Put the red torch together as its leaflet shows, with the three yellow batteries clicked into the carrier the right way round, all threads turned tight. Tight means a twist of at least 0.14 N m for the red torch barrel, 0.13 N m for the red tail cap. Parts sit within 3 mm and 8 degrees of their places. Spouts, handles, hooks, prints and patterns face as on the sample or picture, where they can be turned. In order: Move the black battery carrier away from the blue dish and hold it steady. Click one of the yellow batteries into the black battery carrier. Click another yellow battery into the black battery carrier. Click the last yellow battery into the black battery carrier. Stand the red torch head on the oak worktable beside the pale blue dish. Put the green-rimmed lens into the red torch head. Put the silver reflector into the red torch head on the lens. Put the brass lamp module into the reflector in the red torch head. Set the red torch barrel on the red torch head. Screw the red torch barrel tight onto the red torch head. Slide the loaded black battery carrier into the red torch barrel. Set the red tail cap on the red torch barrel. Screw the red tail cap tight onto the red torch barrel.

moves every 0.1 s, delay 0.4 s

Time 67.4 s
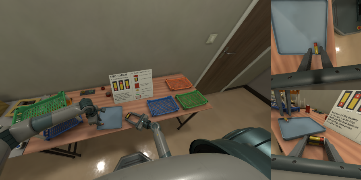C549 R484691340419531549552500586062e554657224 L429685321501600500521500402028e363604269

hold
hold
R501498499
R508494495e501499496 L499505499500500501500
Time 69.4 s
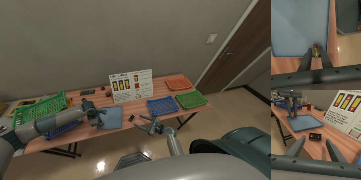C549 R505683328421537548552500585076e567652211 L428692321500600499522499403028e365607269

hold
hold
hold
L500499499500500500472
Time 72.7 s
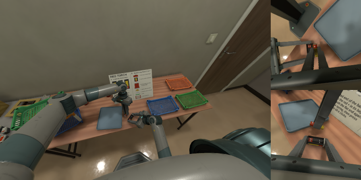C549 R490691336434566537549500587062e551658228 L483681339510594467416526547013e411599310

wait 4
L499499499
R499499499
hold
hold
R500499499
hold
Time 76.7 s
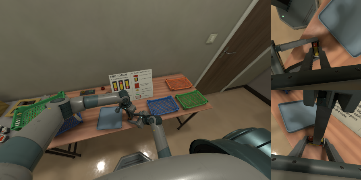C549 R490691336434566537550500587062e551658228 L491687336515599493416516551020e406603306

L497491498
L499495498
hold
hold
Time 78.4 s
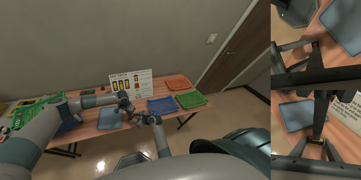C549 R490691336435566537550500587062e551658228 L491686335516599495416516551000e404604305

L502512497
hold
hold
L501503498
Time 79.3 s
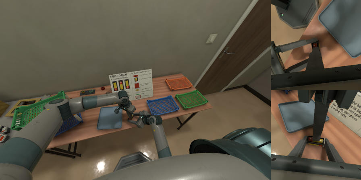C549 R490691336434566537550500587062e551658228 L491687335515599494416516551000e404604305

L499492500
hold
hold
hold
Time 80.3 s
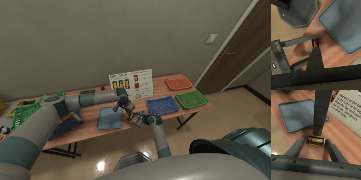C549 R490691336434566537550500587076e551658228 L490680336516599495416516551000e402600306

R521466493501501501500
R519464502e508501509
R516463519501502502500e503504525
R514463534502503503500e501506540
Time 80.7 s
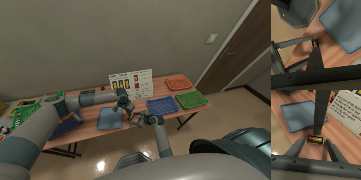C549 R494685334435566537550500587076e554657226 L490680335516599495416516551000e402600306

R513465546503504503500e501507550
R513466550503504504500e501506553
R514469550503504504500e500503552
R513472546502504504500
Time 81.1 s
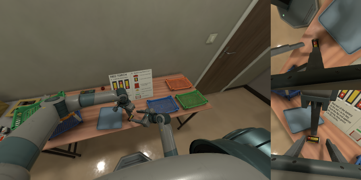C549 R500673336434564539551500586076e556659232 L490680336516599495416516551000e402600306

R510478537502503503500
R507483527502503502500
R505489517
R503492510501501501500
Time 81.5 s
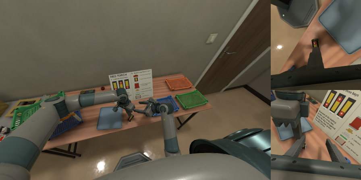C549 R505662353433560544555500583076e556660249 L490680335516599495416516551000e402600306

hold
hold
hold
hold
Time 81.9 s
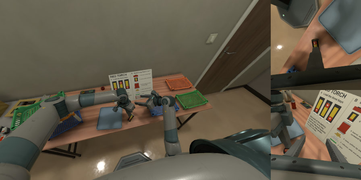C549 R507657362433558547557500582076e557660257 L490680335516599495416516551000e402600306

B501502499
B502508495
B505518490
B508528484
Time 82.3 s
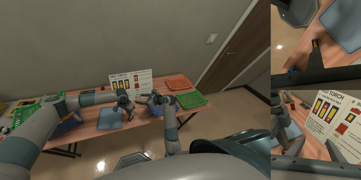C549 R507656363433557547557500582076e557660258 L490680335516599495416516551000e402600306

R496499499 B511537479
B513544475
B515550471
B517555468
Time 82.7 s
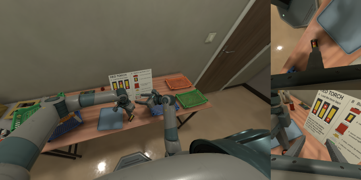C549 R506656363433557547557500582076e555660258 L489680335515599495415516551000e400600306

B518560465
B519563463
B520564462
B520564463
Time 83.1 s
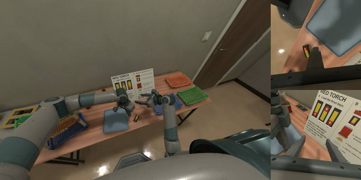C549 R507656364433557547557500582076e557660258 L489680336516599495416516551000e402600306

B520563464
B519560465
L501499499 B518556467
B515552470
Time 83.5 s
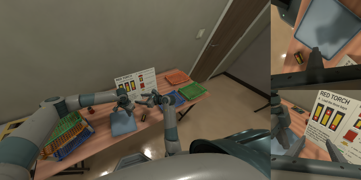C549 R508656364433557547557500582076e557660258 L490680336516599495416516551000e402600306

B513545473
B511538478
B509530483
B506521488
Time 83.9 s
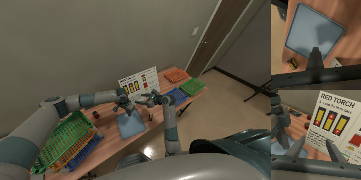C549 R508656363433557547557500582076e558660257 L490680335516599495416516551000e403600306

B503511493
hold
hold
hold
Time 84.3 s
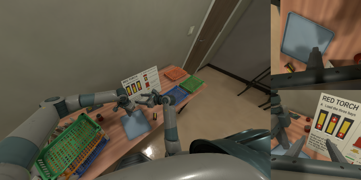C549 R508656363433558547557500582076e558660257 L491680335516599495416517551000e403600306

hold
hold
hold
hold
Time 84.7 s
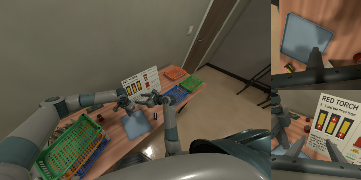C549 R507656363433557547557500582076e557660258 L490680335516599495416516551000e402600306

hold
R497490500498502499486 L495490498
R491481501494506499500 L488481496
R481473503489511497500 L477469494
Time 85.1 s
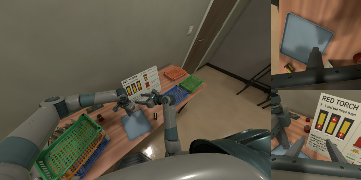C549 R508656363433557547557500582076e557660258 L490680335516599495416516551000e402600306

R472472505484517496500e468492542 L469462491
R468478506482520495500e472489546 L463459490
R469484506482522495500e492488550 L462460489
R471490506483522495500e522485560 L463463489
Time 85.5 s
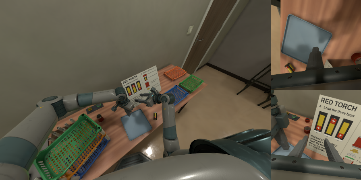C549 R505652364436561547562504578062e552659262 L486675334516599495416516551000e398597306

R473495505485521495500e544479571 L465466489
R475499505486521496500e543472576 L466467489
R473501505486523496500e526465577 L462465489
R470502505486526495500e503460574 L457463488
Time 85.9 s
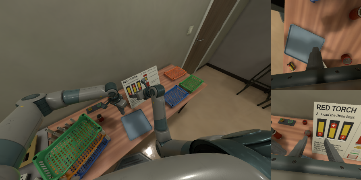C549 R494646366452574547580515559062e549655279 L474662331516599495416516551000e386589302

R467503505486529494500e482457567 L453460487
R466503505487530493500e466458555 L452460486
R466506506489531493500e457461544 L454461487
R467510505490530493500e455462536 L457463488
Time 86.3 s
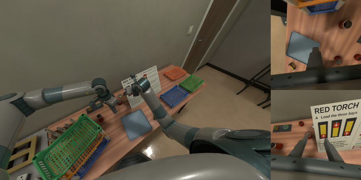C549 R484645368469584544593517532062e558645304 L461650327516599495416516551000e373580295

R470517505492528493500e459466529 L465470489
R474524504494525494500e464471521 L474477492
R479532503496521495500e474478515 L485486494
R484539502498516497500e482483511 L492490497
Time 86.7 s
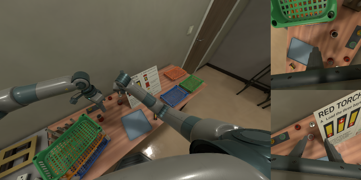C549 R472648371493592539599510494062e546631321 L445637323516599495416516551000e361571285

R489545502499512498500e491485510 L497495498
R492548501499508499500e496486511 L499497499
R496543500499505499500e499487510
R498534500e501490509
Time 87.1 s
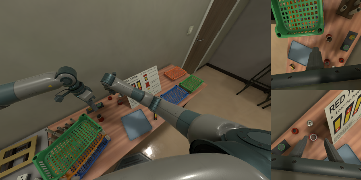C549 R464659372509594533595502468062e535622327 L438631321516599495416517551000e356567279

R500523499e501492507
R501514499e501494505
R501507499500500501500e501496503
hold
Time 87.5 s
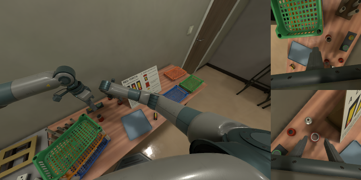C549 R461674372514594531592500460062e534618330 L437630321516599495416516551000e356566279

hold
hold
hold
hold
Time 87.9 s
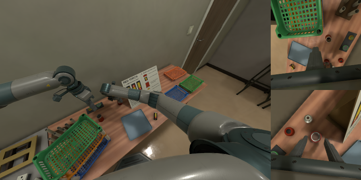C549 R461678372514594531592500460062e535617331 L437630321516599495416516551000e355567279

L502499499
R502498499 L503499499
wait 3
R502507502e498496503
R503514505e499492506
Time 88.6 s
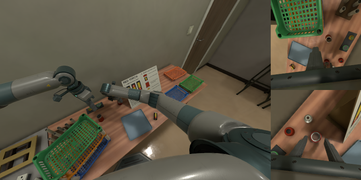C549 R461678372513594531592500460062e535617332 L437630321516599495416516551000e356567279

R504519507500501500500e499490508
R504520506e498490507
R504520506e498494504
R504518506
R504517504
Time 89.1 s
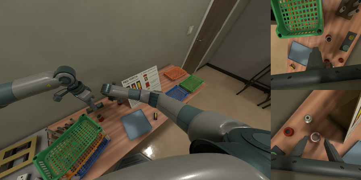C549 R462681374514594531592500460062e536615333 L438630321516599495416516551000e356567279

R503515504
R503511503
R502508502
hold
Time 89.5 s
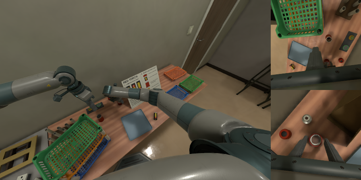C549 R463688376514594531591500459062e535614334 L438630321516599495416516551000e356567279

hold
hold
hold
R501499499501500500460
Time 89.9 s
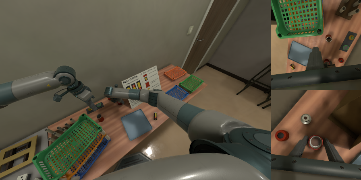C549 R463692377514594531591500460062e535615333 L438630321516599495416516551000e356567279

R501499499500500500460
R501499499500500500460
R501499500500500500490
R501494499500499500490
R501484498500498500490
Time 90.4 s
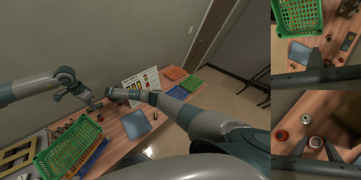C549 R463692377514594531591500460048e535615333 L437630321516599495416516551000e356567279

R498478491498491500500
R495477480496479500500
R491482468494467500500
R489488461493458500500
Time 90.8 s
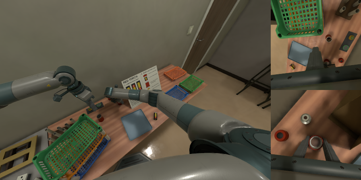C549 R463692377514594531592500460048e536615333 L438630321516599495416516551000e356567279

R488494457493454500500
R488498456495452501500
R487501455497452502500
R487502454499452503500
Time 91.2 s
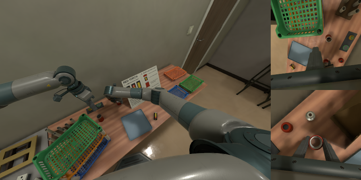C549 R461685370506595530599498486048e542612336 L438630321516599495416516551000e356567279

R487503455500452503500
R487505455502452504500
R489508459503456504500
R491511465504464505500
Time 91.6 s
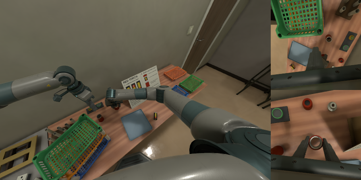C549 R456684355490597524591499541048e549611338 L437630321516599495416516551000e356567279

R494513475503474504500
R497513485502485503500
R499511493501493501500
R500509497
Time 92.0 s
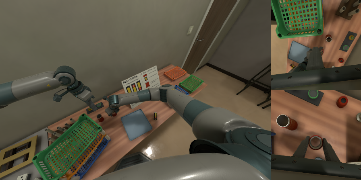C549 R452687341475595517556500583048e553611339 L437630321516599495416516551000e356567279

R500506499500499500500
hold
hold
hold
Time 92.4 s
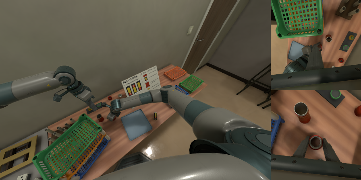C549 R450691336469594514540500592048e554612338 L437630321516599495416516551000e355567279

hold
R502500499
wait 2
R502501499500500500513
hold
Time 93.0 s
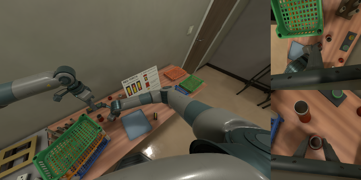C549 R450692336469594514540500592048e554613338 L437630321516599495416516551000e356567279

hold
hold
R503494498e500494504
R509486496
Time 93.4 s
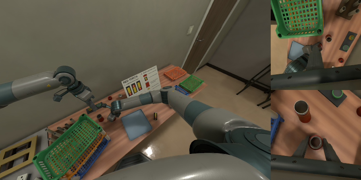C549 R450693336469594514540500592061e554613338 L437630321516599495416516551000e356567279

R512477496
R512471496500499502500
R502469504501498505500
R487472515502495510500
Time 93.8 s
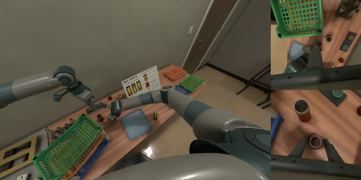C549 R451691335469594514540500592061e555612339 L437630321516599495416516551000e356567279

R471477526503493515494
R460484536504492519500
R455489540505491521500e500500500
R454493541506491522500e496502499
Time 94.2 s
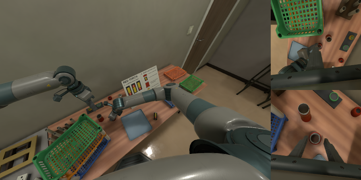C549 R452682336464592514537501593061e559608341 L437630321516599495416516551000e355567279

R454495541507491523500e491504498
R454498541508491523500e484505497
R458502538508492521500e479503498
R466505531506494517500
